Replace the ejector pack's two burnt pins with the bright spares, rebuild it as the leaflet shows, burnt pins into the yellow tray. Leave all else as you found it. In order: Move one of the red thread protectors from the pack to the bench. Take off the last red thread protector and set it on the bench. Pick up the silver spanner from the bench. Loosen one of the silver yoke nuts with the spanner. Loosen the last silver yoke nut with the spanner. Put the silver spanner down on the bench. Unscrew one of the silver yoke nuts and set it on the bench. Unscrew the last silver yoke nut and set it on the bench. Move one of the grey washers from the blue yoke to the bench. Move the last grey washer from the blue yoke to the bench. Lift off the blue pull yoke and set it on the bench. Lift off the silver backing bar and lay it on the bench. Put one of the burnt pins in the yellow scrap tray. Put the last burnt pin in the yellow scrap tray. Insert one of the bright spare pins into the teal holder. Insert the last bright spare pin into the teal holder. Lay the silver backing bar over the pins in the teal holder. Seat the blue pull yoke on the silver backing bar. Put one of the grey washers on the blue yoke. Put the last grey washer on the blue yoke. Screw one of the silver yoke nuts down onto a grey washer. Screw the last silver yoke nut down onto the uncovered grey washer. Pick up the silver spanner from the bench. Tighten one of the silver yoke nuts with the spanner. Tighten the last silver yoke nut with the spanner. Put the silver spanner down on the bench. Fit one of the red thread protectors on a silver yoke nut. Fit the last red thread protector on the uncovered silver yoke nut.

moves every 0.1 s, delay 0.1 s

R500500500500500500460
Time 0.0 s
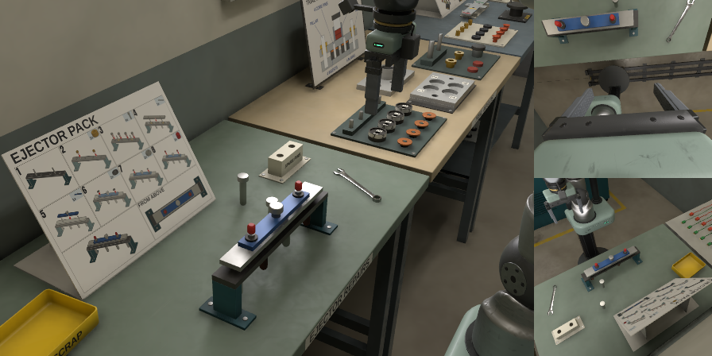C531 R554611507500600500552500586110e603550431

R495504498500500500460
R486511494500500500460
R476518491500500500460
R469523488
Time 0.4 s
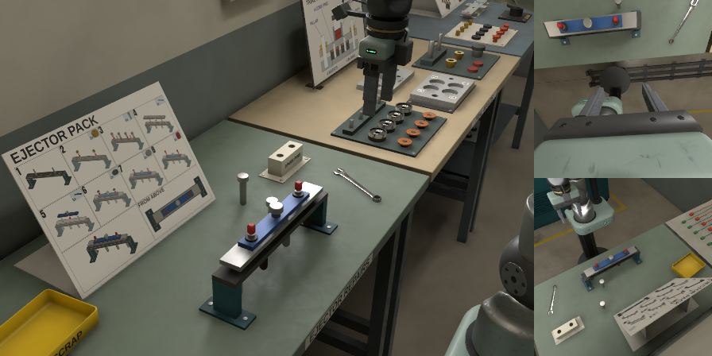C531 R550615506500600500552500586053e602550431

R465526486
R463528485
R463528485
R463528485
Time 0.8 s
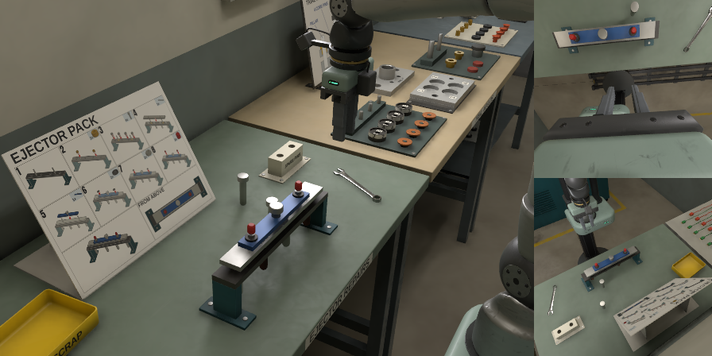C531 R534626499500600500552500586030e598550437

R463528485
R463528485
R463527486
R463527485
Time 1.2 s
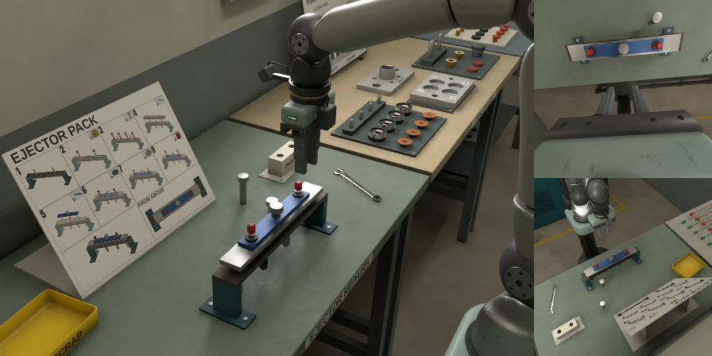C531 R518639493500600500552500586030e591551445

R463528485
R464527485
R469524488
R476519490
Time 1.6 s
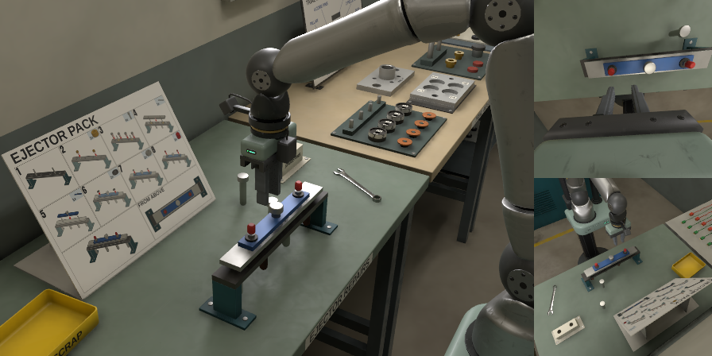C531 R502651486500600500552500585030e580555453

R485511494
R494504497
hold
R500500500
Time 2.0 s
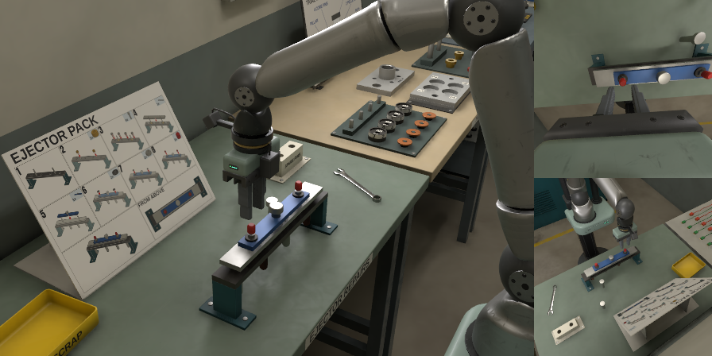C531 R496655484500600500552500585030e574558457

hold
R500503501
R499507501
R499513500
R499517500
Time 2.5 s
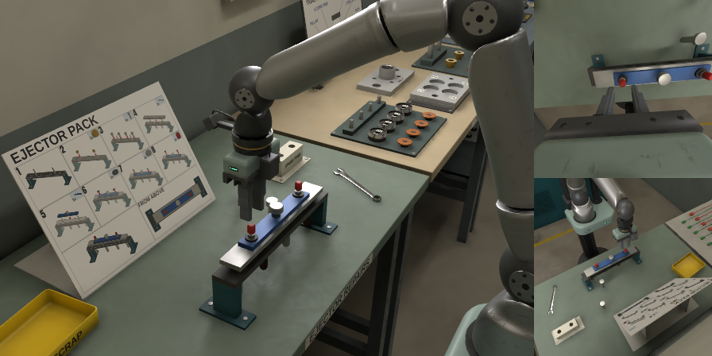C531 R496656484500600500552500585030e573558457

R500516500
R500513500
R500510500
R500507500
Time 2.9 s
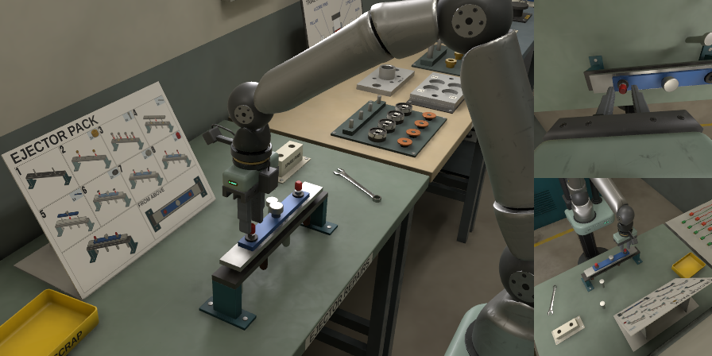C531 R496663484500600500552500586030e570560459

R500504500
hold
hold
R500499501500500500470
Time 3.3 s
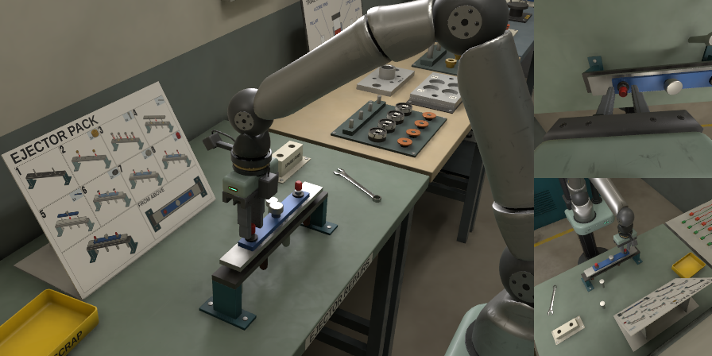C531 R496665484500600500552500586030e570560460

hold
R500500500
hold
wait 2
R500493500
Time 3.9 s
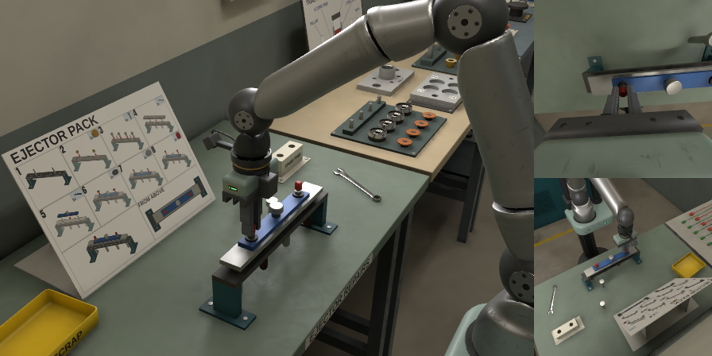C531 R496665484500600500552500586014e570560460

R501487499
R504487494
R507495488
R512509480
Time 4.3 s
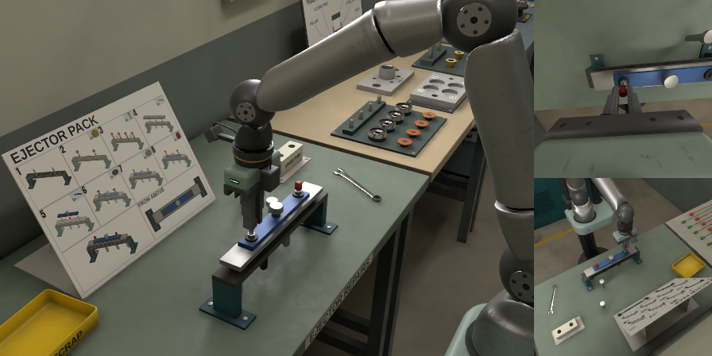C531 R497661483500600500552500586014e572559458

R516523473
R517534471
R516540473
R514544477
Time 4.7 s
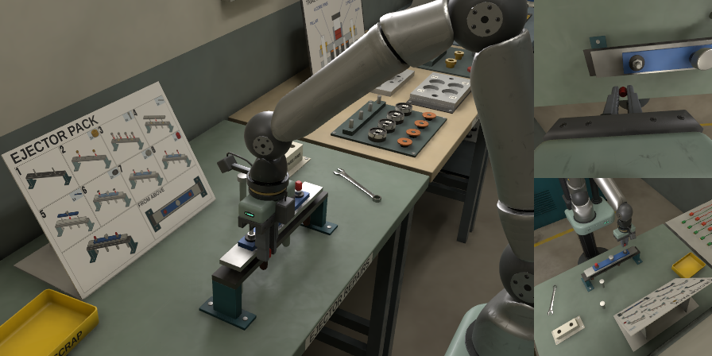C531 R504672471500600500552500586014e573557454

R511546481
R507544487e477513511
R504538493e477514512
R502526497
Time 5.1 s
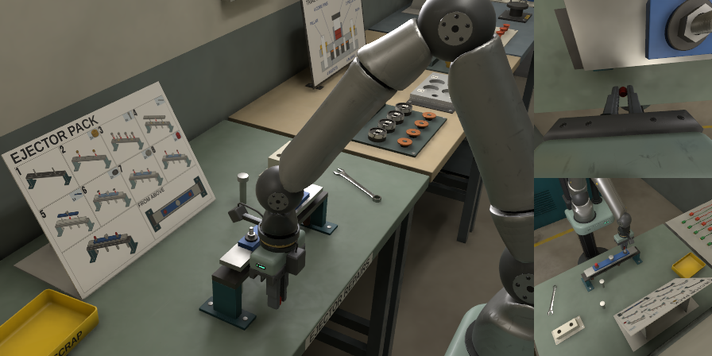C531 R508692464500600500552500586014e565561457

R501515499
R501508500
R500505500
hold
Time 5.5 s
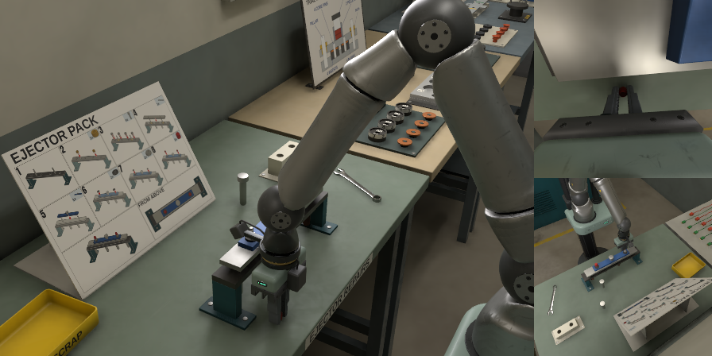C531 R508698464500600500552500586014e559565459

R500501500500500500516
hold
hold
hold
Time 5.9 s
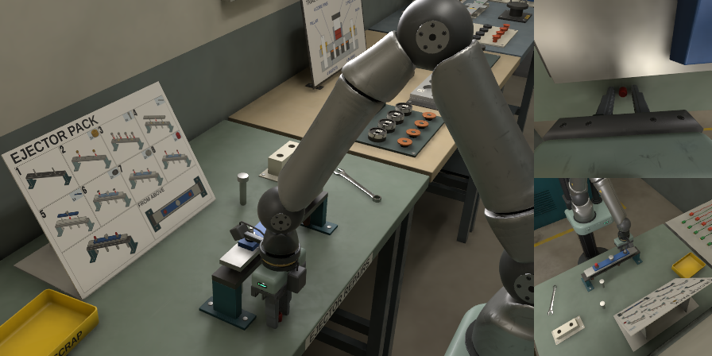C531 R508699463500600500552500586030e559565459

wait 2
R500491500
R500482501
R501473508
R503467516
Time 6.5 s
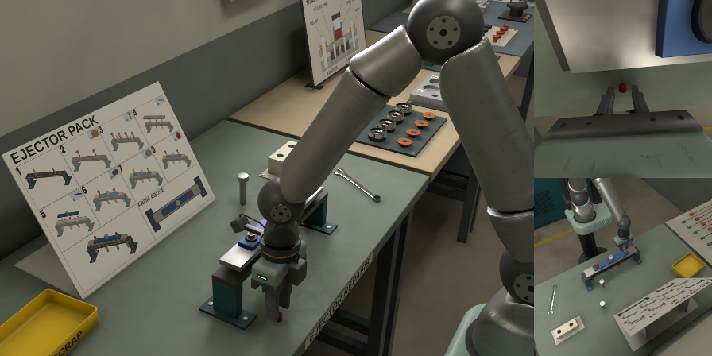C531 R508694464500600500552500586030e562563458

R505464524
R505465531
R506467535
R507469537
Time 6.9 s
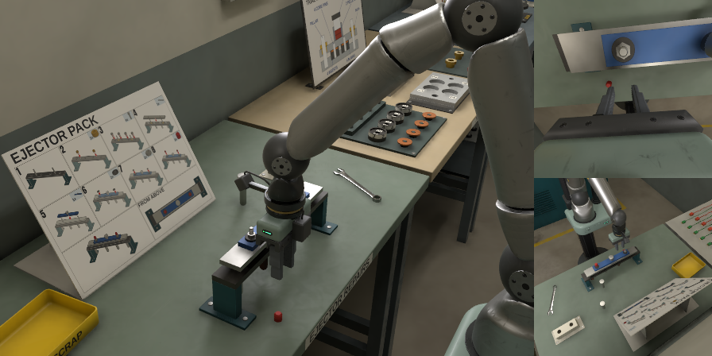C531 R510678476500600500552500586030e573558457

R507471539
R507473540
R507474540
R507476541
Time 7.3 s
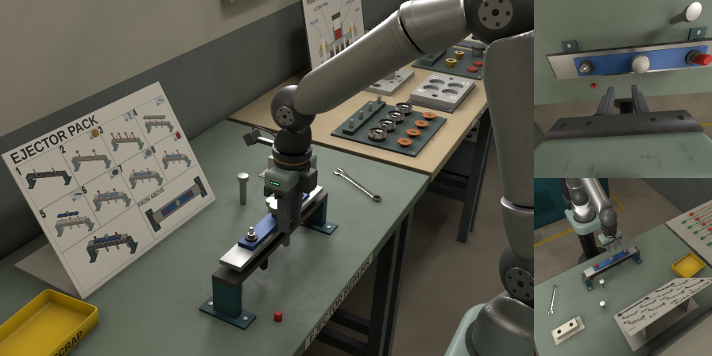C531 R514665493500600500552500586030e580556457

R508479544
R508483545
R508491542
R507500537
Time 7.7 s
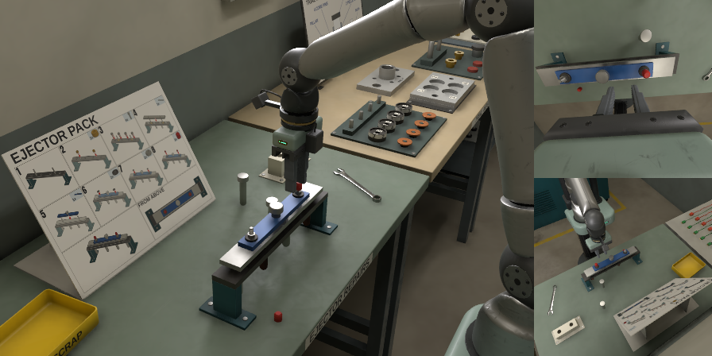C531 R517656512500600500552500586030e581557462

R504511526
R502519516
R501518507
R501513501
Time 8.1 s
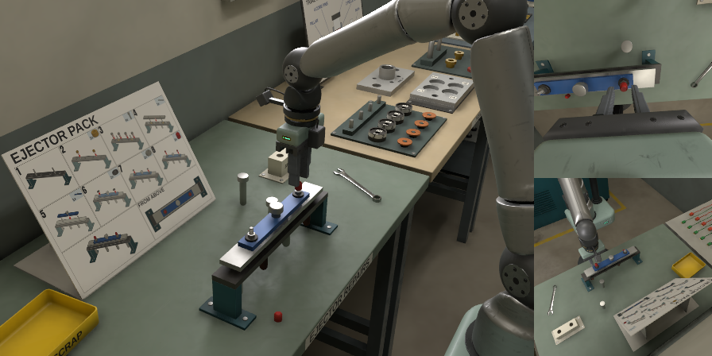C531 R519662522500600500552500586030e579560469

R500508499
R499505500
R500503500
hold
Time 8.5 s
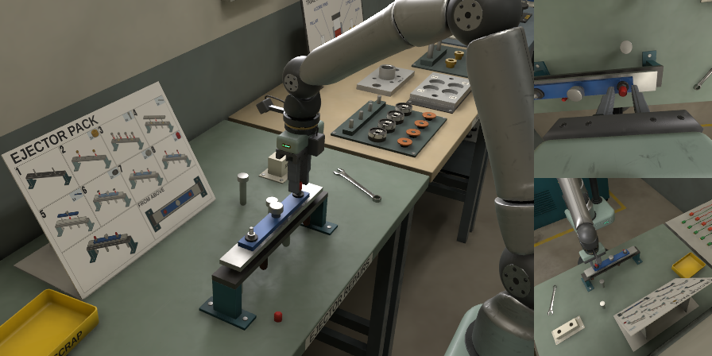C531 R519665522500600500552500586030e578561471

hold
R500499500500500500470
hold
R499500500
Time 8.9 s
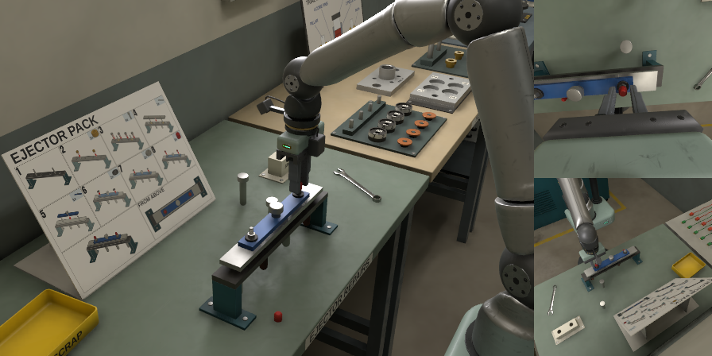C531 R519665522500600500552500586015e578561471

hold
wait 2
R500493500
R501487500
R507490500
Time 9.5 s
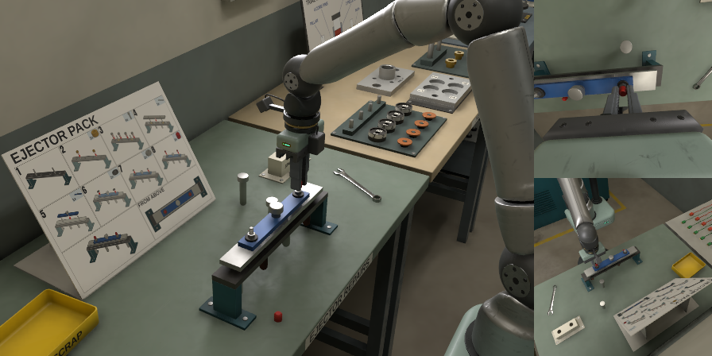C531 R519663522500600500552500586014e579561470

R514500499
R523514499
R531528499
R534537499e509502508
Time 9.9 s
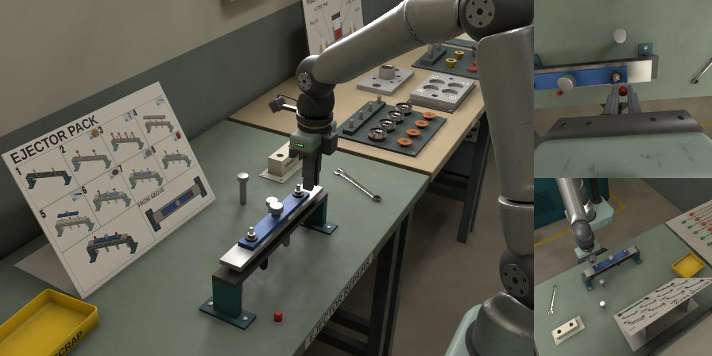C531 R527666522500600500552500586014e582559468

R533540498
R530542498
R524542499
R515539500
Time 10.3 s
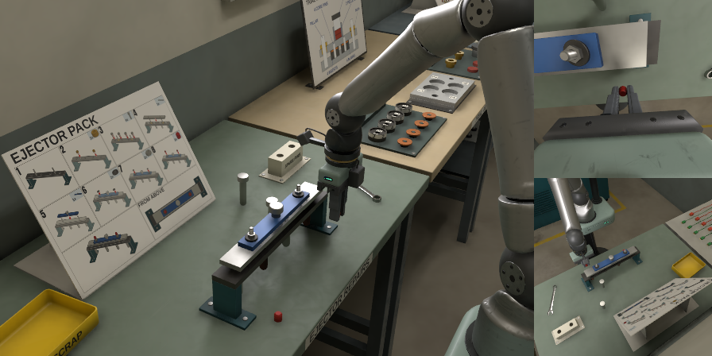C531 R541684521500600500552500586014e584561473

R506533500
R502523499
R501514499
R500508500
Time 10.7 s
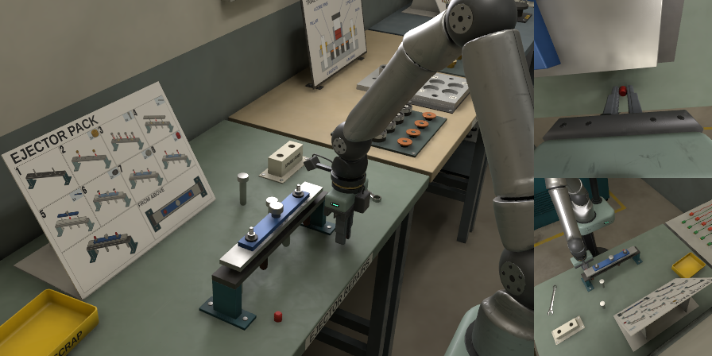C531 R544697521500600500552500585014e581566481

R499505501
hold
R500500500500500500516
hold
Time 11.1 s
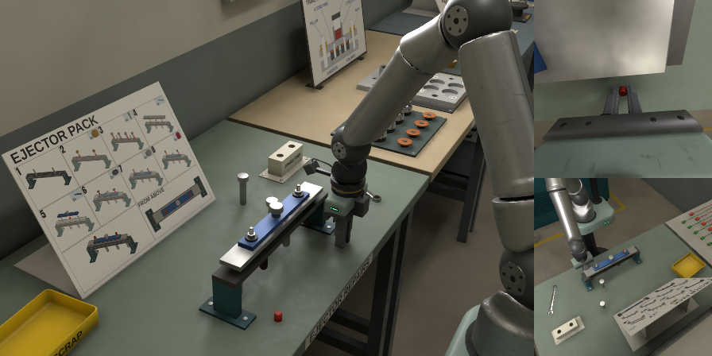C531 R543699521500600500552500586014e580567482

hold
hold
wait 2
R500492500
R501484501
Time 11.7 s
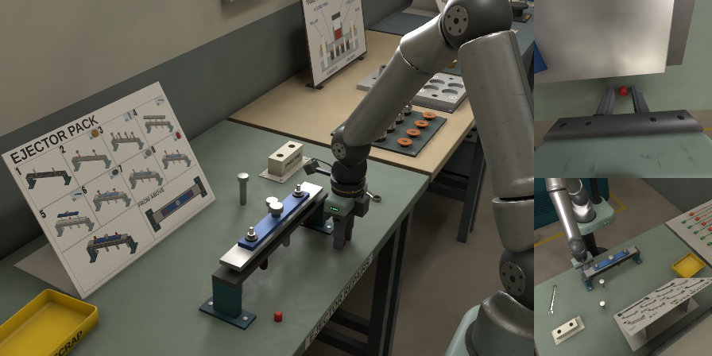C531 R543698521500600500552500586030e580567482

R502480507500502500500
R504482516500505499500
R507485529500509500500
R511488539500512500524
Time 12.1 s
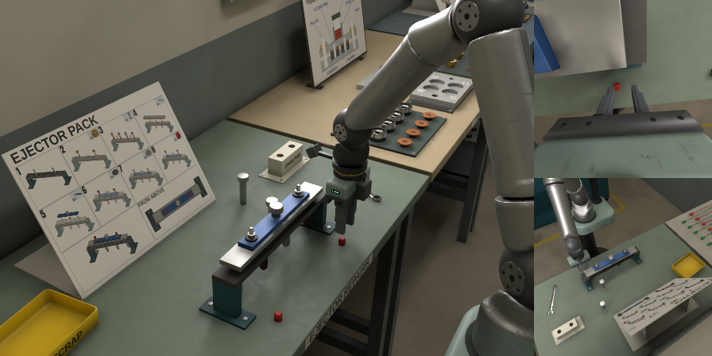C531 R545690526500600500556500583030e583564479

R513491544500514500500
R512494545500514500500
R513496546500513500500
R513497546500512500500
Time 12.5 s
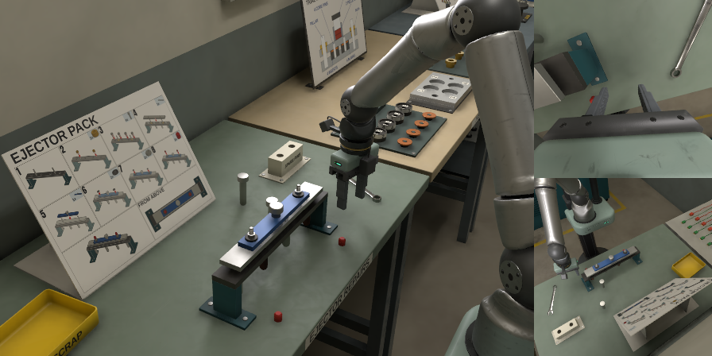C531 R550686546500600500572500569054e584568485

R513497545501511500500
R512497545501510500500e504518523
R512498545500509500500
R512499544500508500500
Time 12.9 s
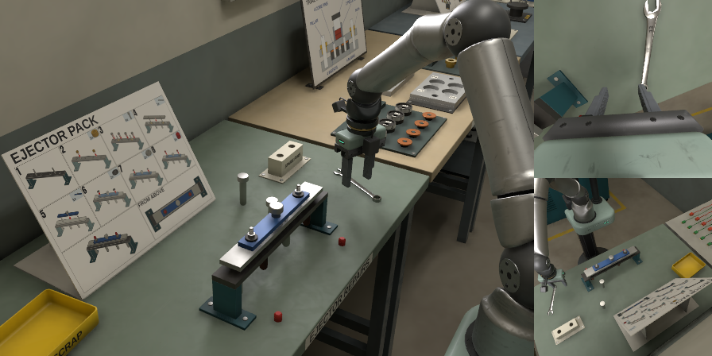C531 R556685566500600500583500556054e586575495

R510499536
R508499527501502500500
R504499515
hold
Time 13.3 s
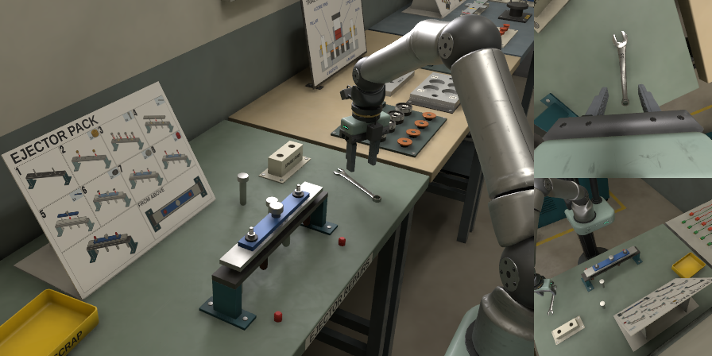C531 R560685580500600500586500551054e586584504

hold
hold
R499508500500500500476
R499517500
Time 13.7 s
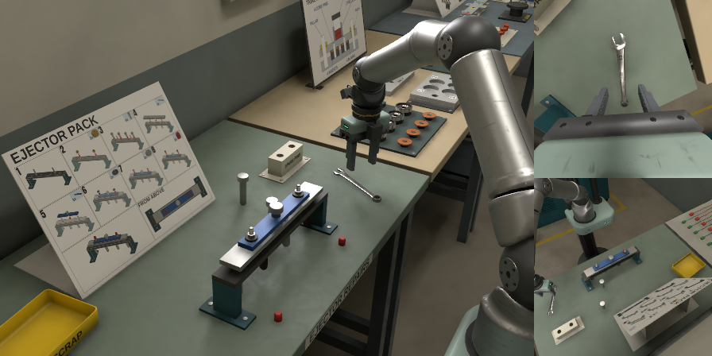C531 R560685581500600500586500551053e586585504

R499525501
R499527500
R499522500
R499514500
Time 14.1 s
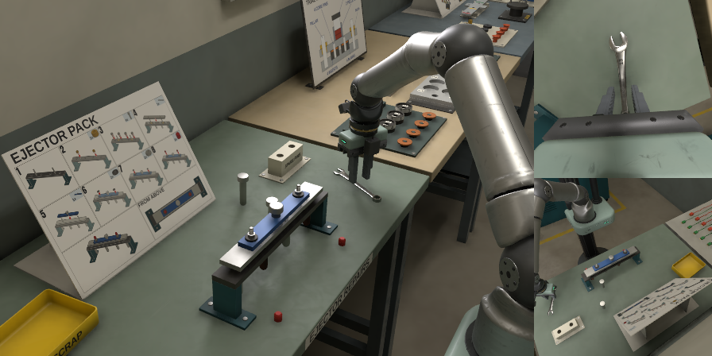C531 R559696581500600500586500551030e585589508

R500508500
R500506500
hold
hold
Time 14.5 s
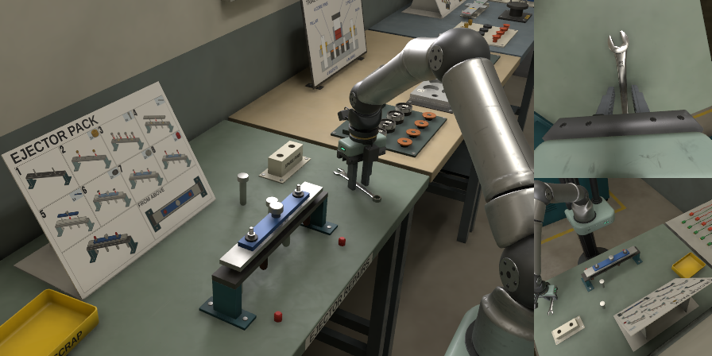C531 R559699581500600500586500551030e585591509

R500499500500500500470
hold
R500500500
hold
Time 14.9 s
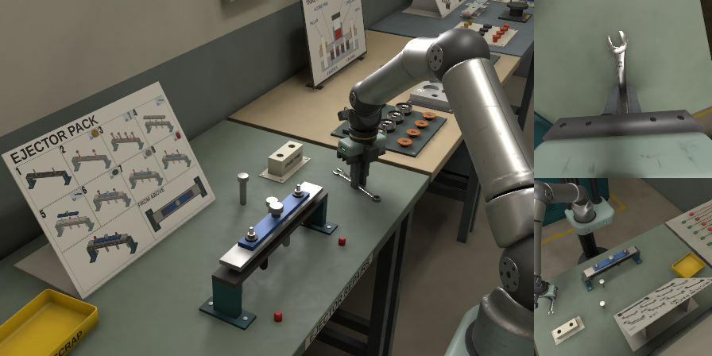C531 R559699581500600500586500551013e585591509

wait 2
R500494500
R500488499
R498483492
R495480483500499500500
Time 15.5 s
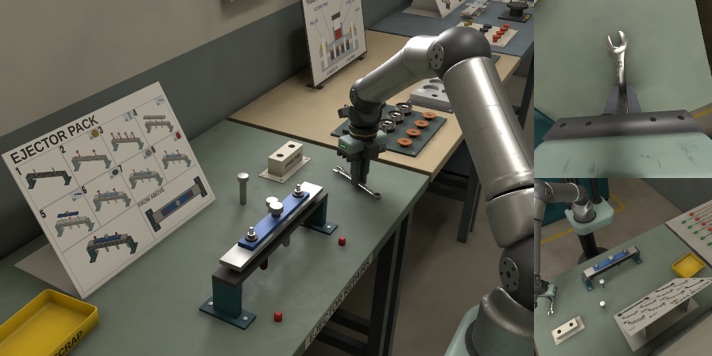C531 R559696581500600500586500551013e585590508

R492476472500498500500
R490474463500497500500
R488474459499496500500
R488476458499495500500
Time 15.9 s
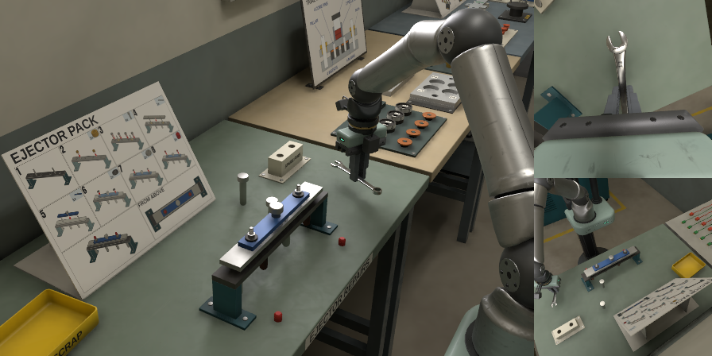C531 R556686569500600501585500553013e585579498

R488478457499496500500
R488478456500496500500
R488478456500496499500
R488479456499496499500
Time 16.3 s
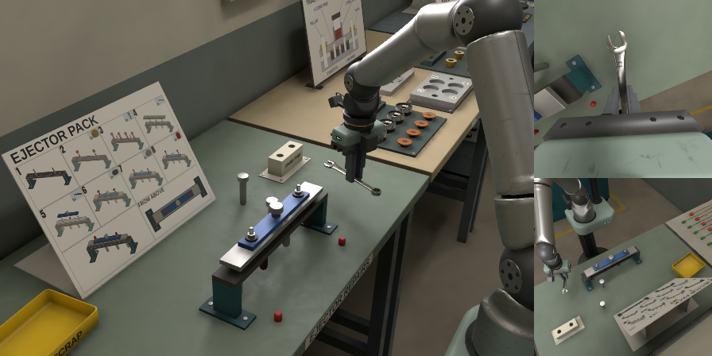C531 R551676550500600500581500559013e585566484

R487480456499496500500
R487480456499496500500
R488481455500496500500
R488482455500495500500
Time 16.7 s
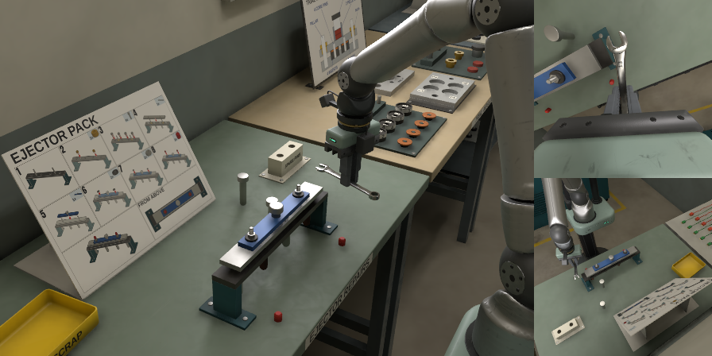C531 R545667530500600500577500564013e587558468

R488484456499496500500
R488488458499497500500
R490494467
R494501477500499500500
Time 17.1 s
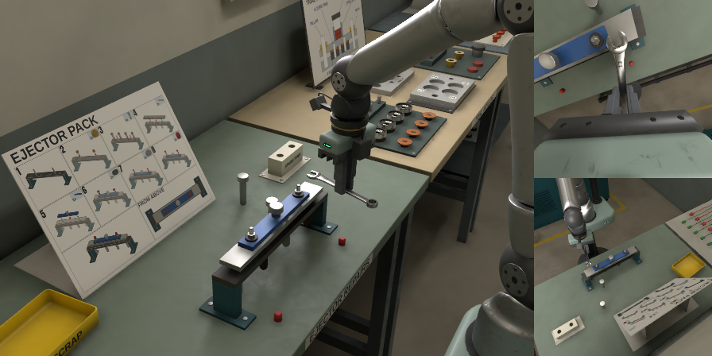C531 R540660511500600500573500568013e590553454

R496511489
R499518497
R500516500
R500509500
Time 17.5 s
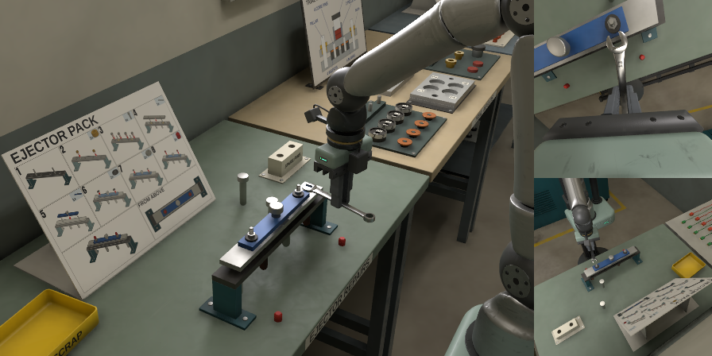C531 R538664505501600500572499569013e590553453

R500504500
R500503501
hold
hold
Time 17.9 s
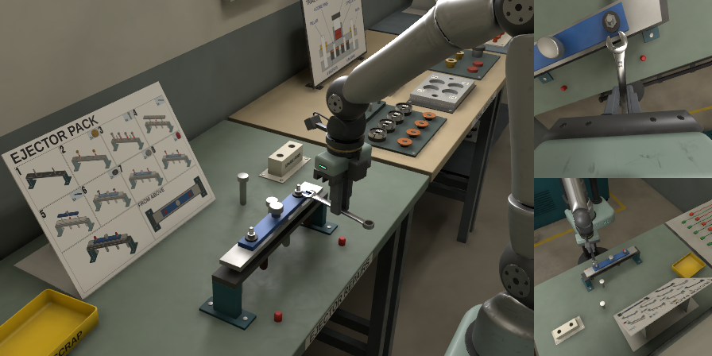C531 R538667505500600500572500569013e589553454

hold
R498500501
R496500502
R494500503
R494500503
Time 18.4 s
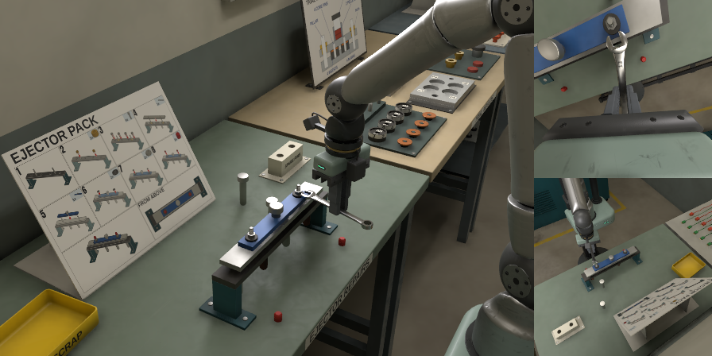C531 R537668505500600500572500569013e588554455

R494500503
R494499504
R492499504
R491500506
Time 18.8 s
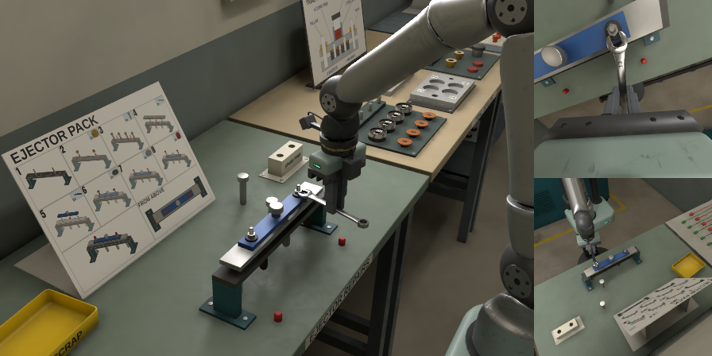C531 R536668506502600499573499568013e587554457

R491500506
R491499507
R500500503500495501500
R504499504500491501500
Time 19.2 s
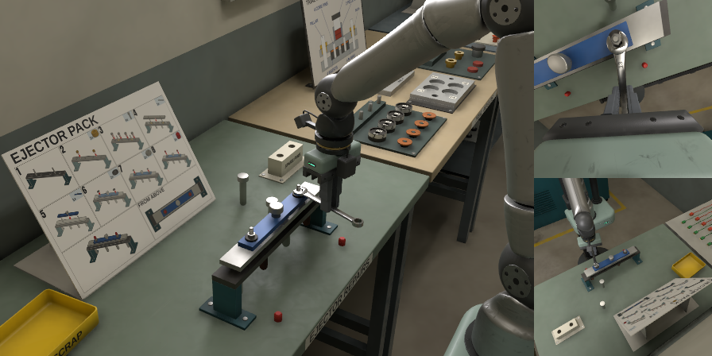C531 R533668508501600500573499569013e586555458

R505500506500488500500e505501505
R506500507500486500500
R506500509500484500500
R506500509500484499500
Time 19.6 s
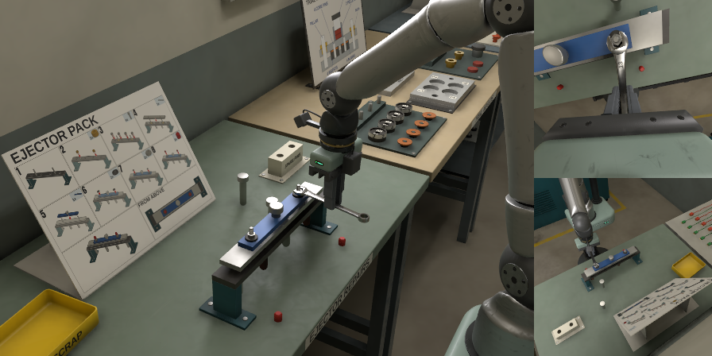C531 R536667510500600500561500579013e588555459

R505500509500484499500
R504500509500484500500
R504500510500484500500
R503500510500484500500
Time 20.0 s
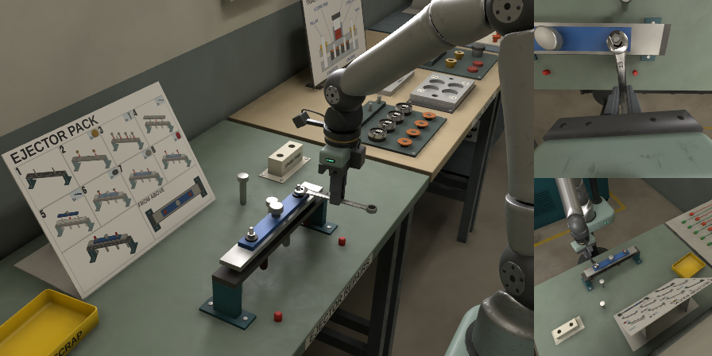C531 R538667514500600500540500591013e588556462

R503500510500484500500
R502500510501484500500
R501500510501484500500
R501500510500485500500
